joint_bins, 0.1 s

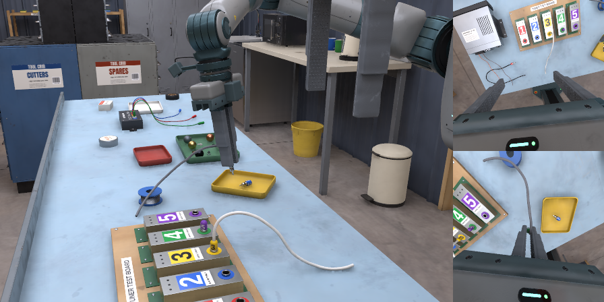R joints 112 30 -116 98 -63 73 -81, 582 -133 106, -15 8 -99, -64 -77 4, 10. L joints 126 43 -99 106 120 -98 63, 524 230 317, 0 0 -100, 0 -100 0, 128. Torso joints 684. Camera 739 696 417, -17 -93 -33, -98 18 0

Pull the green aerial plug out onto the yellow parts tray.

128 137 127 133 131 131 112 0 128 128 128 128 128 128 128 255 128
